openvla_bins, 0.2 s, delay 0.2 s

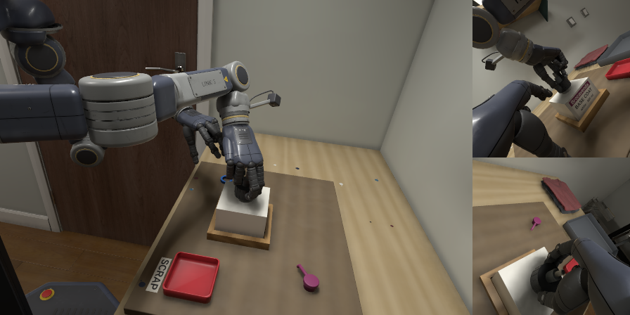R 21 65 668, -8 87 49, 33 49 -81, 40, tips 14 19 124, 26 73 125, 11 74 125, -10 40 62, -21 40 55. L -75 -3 780, 34 94 7, -62 17 76, 96, tips 15 12 123, 24 -104 125, 6 -106 125, -10 -40 66, -21 -39 60. Base. Camera 514, 8 -87 -49

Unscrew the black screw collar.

128 128 128 134 61 90 65 127 117 136 128 134 131 128 134 131 128 128 127 128 129 127 128 128 128 128 128 128 255 128 128 128 128 128 128 128 128 128 128 128 128 128 128 128 128 128 128
